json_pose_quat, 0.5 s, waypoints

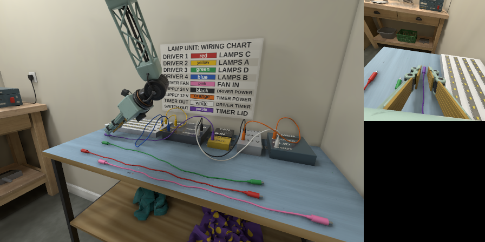R 764 -40 883, 0 78 -63, 100 0 0, 23. Camera 185 -648 1155, 89 36 -29, 38 -92 0
{"arm": {"position": [0.764, -0.040, 0.883], "rotation": [0.305, -0.638, -0.638, -0.305], "gripper": 0.023}}

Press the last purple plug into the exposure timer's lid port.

{"arm": {"position": [0.764, -0.025, 0.869], "rotation": [0.305, -0.637, -0.639, -0.304]}}
